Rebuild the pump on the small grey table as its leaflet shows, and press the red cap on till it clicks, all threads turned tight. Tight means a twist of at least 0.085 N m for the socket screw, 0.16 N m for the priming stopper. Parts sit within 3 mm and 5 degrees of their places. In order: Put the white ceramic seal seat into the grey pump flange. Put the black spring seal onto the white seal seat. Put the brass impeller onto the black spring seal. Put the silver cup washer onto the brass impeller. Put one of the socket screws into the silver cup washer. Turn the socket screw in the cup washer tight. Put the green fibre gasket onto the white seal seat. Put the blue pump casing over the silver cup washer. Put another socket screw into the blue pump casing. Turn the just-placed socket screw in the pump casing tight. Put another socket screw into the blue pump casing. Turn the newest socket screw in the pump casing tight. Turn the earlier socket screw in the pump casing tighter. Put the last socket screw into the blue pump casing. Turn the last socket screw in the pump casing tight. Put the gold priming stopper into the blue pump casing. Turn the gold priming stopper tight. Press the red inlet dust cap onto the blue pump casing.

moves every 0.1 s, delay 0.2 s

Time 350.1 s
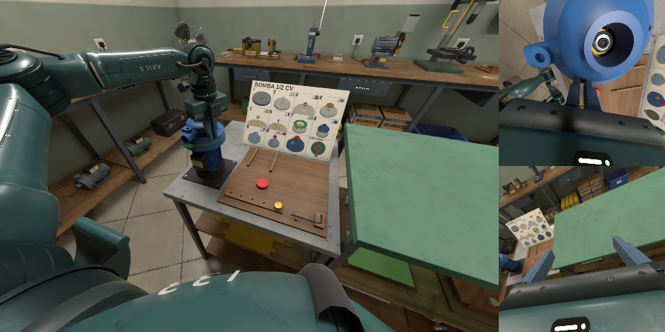C542 R635504231525550583592515463110e607544155 L470574363501600500586499551008e409521317 E520542

L497500499501552500510
L499500500500510500505
L502500500499465500500
L503500501499445500500
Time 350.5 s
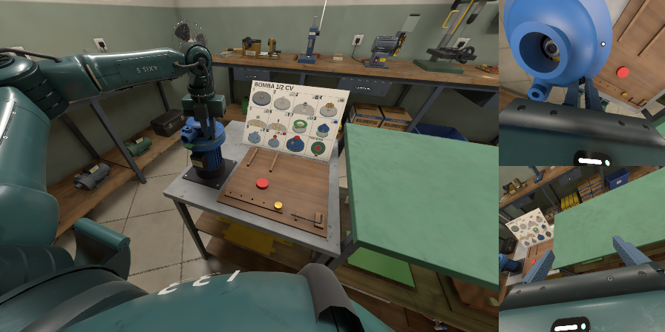C542 R634503231525550583592515463110e607544155 L469574363501600500600499496013e408522317 E520542

L503500501500440500500
L503500502500441501500e504492500
L503500503499441501500
L502500503499441500500
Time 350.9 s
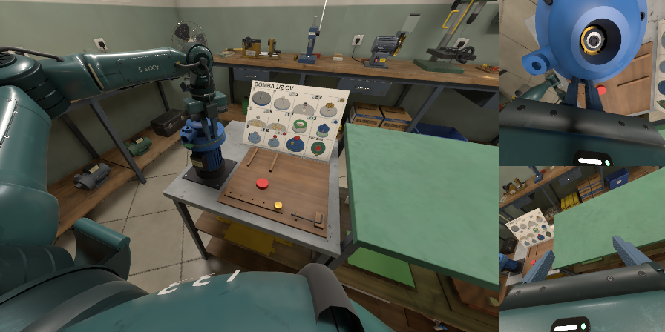C542 R634503231525550583592515463110e607544155 L470574363501600500576499565013e409522317 E520542

L501500503500448500486
L500500501500491500500
L499500498500535500500
L499500497500555500500
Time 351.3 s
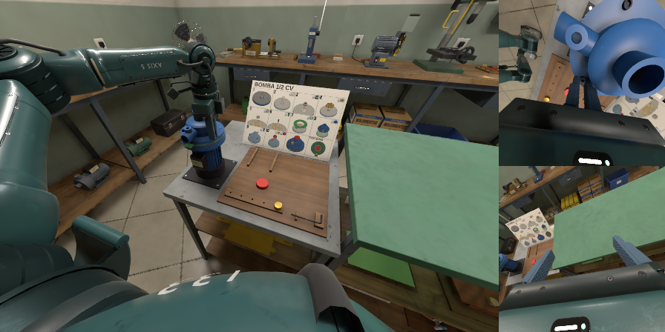C542 R634503231525550583592515463110e607544155 L471574364501600500511500599009e411519317 E520542

L498500497501559500500e497502499
L497500497501560499500
L497500498500560499500
L497500499500559500500
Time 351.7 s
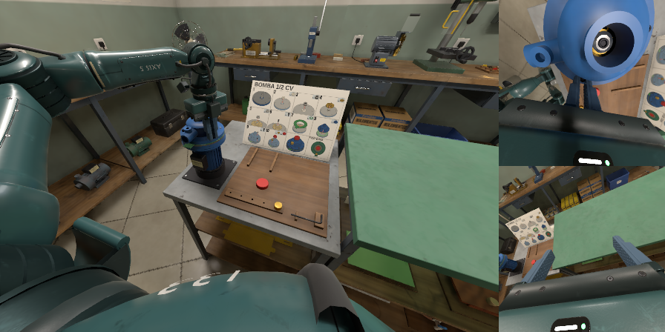C542 R634503231525550583592515463110e607544155 L470574363501600500580499560009e410521317 E520542

L497500499501555500500e498501499
L498500500501534500500
L499500500500511500500
hold
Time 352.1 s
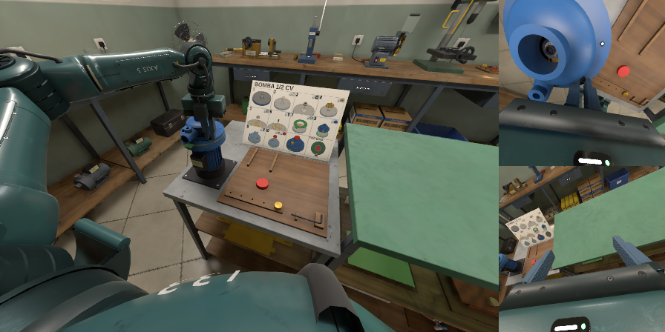C542 R634503231525550583592515463110e607544155 L469574363501600500598499480009e408522317 E520542

hold
L501500500500475500510
L503500500499450500505
L504500500499442500500
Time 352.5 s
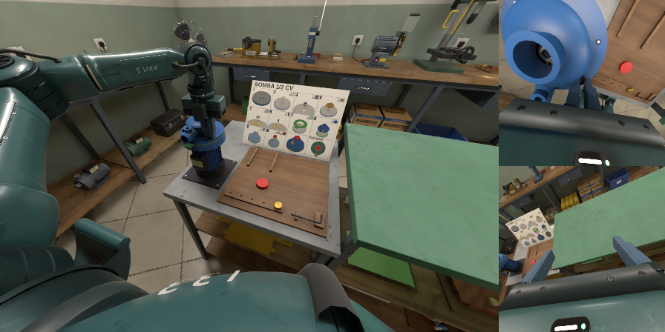C542 R635503231525550583592515463110e607544155 L469574363501600500599499483009e408522317 E520542

L503500501499442500500e504494501
L503500502500442501500
L502500503500441501500
L501500503499441500500
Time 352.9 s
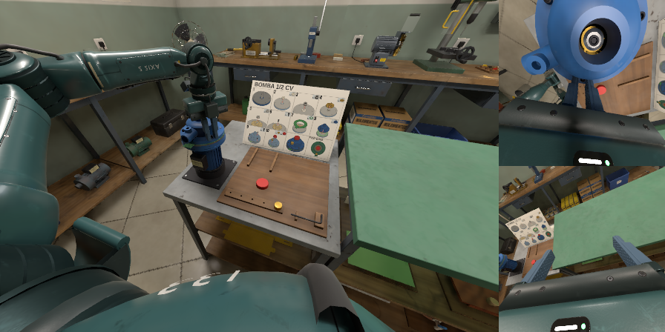C542 R634503231525550583592515463110e607544155 L471574363501600500568500573014e410520317 E520542

L501500503499448500486
L500500501500490500500
L500500498501535500500e499498499
L499500497501556500500
